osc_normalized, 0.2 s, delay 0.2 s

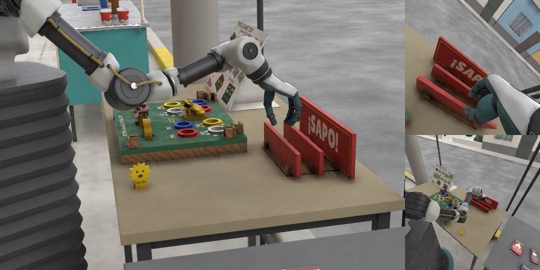R 577 -469 119, 0 0 -100, 88 -48 0, 24, tips 15 28 124, 21 65 125, 4 68 125, -12 68 122, -27 70 109. Base. Camera -571 -1547 600, 60 74 -31, 77 -64 -4

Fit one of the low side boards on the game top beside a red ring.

[-0.004, -0.002, -0.019, 0.000, 0.000, 0.000, 0.45, 0.000, 0.000, 0.000, 0.000, 0.000, 0.000, 0.000, 0.000, 0.000, 0.000, 0.000, 0.000, 0.000, 0.000, 0.000, 0.000, 0.000, 0.000]
